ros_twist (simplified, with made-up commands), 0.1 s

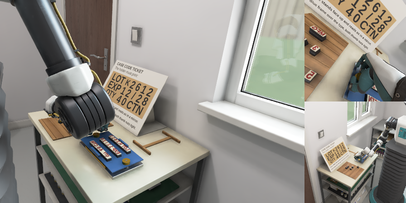R 232 -438 26, 0 0 -100, 17 -99 0, 19, tips 17 23 106, 17 71 108, 7 44 74, -10 40 66, -21 39 59. Base. Camera -512 -194 458, 78 -53 -33, -52 -85 11

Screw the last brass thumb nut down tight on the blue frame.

twist: {linear: {x: -0.084, y: 0.042, z: 0.000}, angular: {x: 0.00, y: 0.00, z: 0.00}}
gripper: {position: 0.019}
thumb: {thumb_x: 0.000, thumb_y: 0.000, thumb_z: 0.000}
index: {index_x: 0.000, index_y: 0.000, index_z: 0.000}
middle: {middle_x: 0.000, middle_y: 0.000, middle_z: 0.000}
ring: {ring_x: 0.000, ring_y: 0.000, ring_z: 0.000}
little: {little_x: 0.000, little_y: 0.000, little_z: 0.000}
cmd_vel: {linear: {x: 0.000, y: 0.000}, angular: {z: 0.00}}
